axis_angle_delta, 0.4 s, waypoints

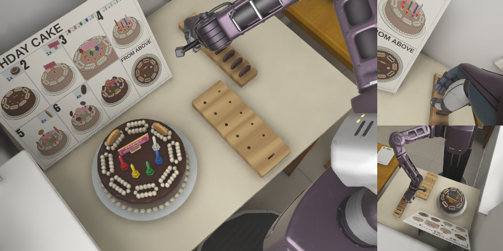R 551 -217 131, 1 -1 -100, 90 -44 2, 14, tips 13 26 104, 19 53 105, 5 52 105, -8 34 55, -18 33 50. Base. Camera 140 213 991, 28 -28 -92, -72 -70 -1

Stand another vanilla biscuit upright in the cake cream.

position: 4.9 -10.2 -4.6; rotation: 0.00 -0.02 1.00 21.2; gripper: 1.4; thumb: 0.0 0.0 0.0; index: 0.0 0.0 0.0; middle: 0.0 0.0 0.0; ring: 0.0 0.0 0.0; little: 0.0 0.0 0.0
base: 0.0 0.0 0.0
